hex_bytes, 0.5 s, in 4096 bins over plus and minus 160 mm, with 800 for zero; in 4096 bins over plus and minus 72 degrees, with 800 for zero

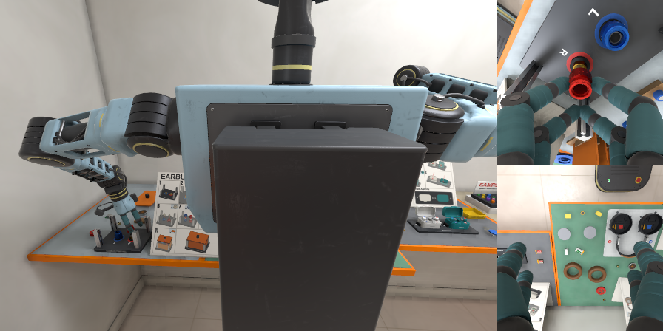R 437 210 652, 0 100 0, -100 0 4, 112, tips 19 -66 131, 19 66 131, -19 66 131, -19 -66 131. L -440 524 747, 18 98 10, -60 3 80, 19, tips 18 18 131, 19 -18 130, -19 -5 130, -19 5 130. Base. Camera 590, 0 35 94, 100 0 0

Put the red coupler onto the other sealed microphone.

8008008008008008000008008008008008008008008008008008008007F07E78667E08017F8F5B800800800800800800800800800800800800800800800
